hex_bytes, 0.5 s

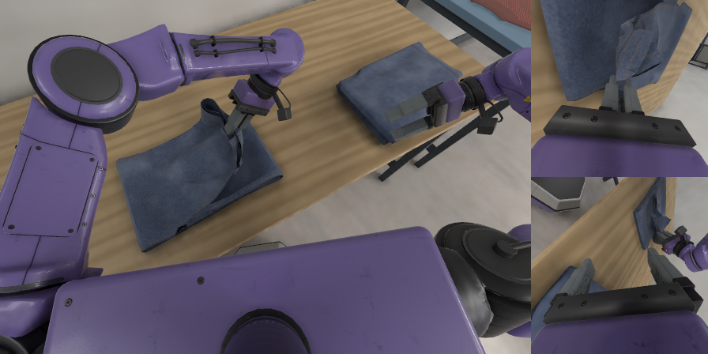R 311 425 326, -80 58 -12, -58 -81 -9, 94. L -84 462 343, -57 77 -31, -68 -64 -36, 11. Base. Head -9 66. Camera 1347, 0 91 41, 100 0 0

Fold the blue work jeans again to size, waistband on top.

8008008008008008000007FA6118308007FA7F1EE2800800800800800
